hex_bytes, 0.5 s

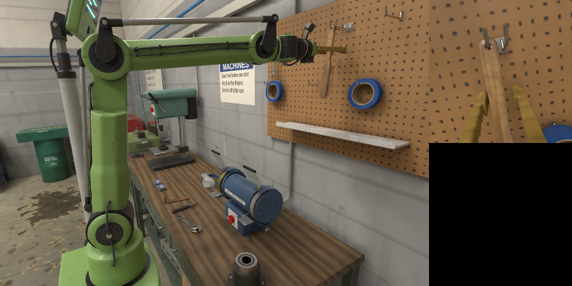R 473 -82 981, 89 2 45, 45 -4 -89, 40. Camera 744, -1 26 97, 100 5 0

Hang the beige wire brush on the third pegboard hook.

8148027D9800800800955
